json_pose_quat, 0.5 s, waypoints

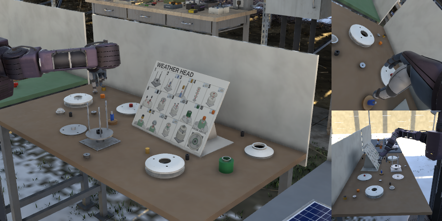R 482 -176 160, 6 -5 -100, 91 42 4, 64, tips 13 0 104, 20 75 105, 5 78 105, -9 33 56, -18 33 50. Base. Camera -1027 -1379 791, 81 46 -36, 49 -87 -1
{"arm": {"position": [0.482, -0.176, 0.160], "rotation": [0.038, 0.537, 0.843, -0.003], "gripper": 0.064, "thumb": [0.013, 0.000, 0.104], "index": [0.020, 0.075, 0.105], "middle": [0.005, 0.078, 0.105], "ring": [-0.009, 0.033, 0.056], "little": [-0.018, 0.033, 0.050]}, "base": [0.000, 0.000, 0.000]}

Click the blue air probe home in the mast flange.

{"arm": {"position": [0.484, -0.243, 0.087], "rotation": [0.101, 0.605, 0.788, -0.044], "gripper": 0.028, "thumb": [0.013, 0.019, 0.105], "index": [0.020, 0.060, 0.105], "middle": [0.005, 0.063, 0.105], "ring": [-0.009, 0.033, 0.055]}}
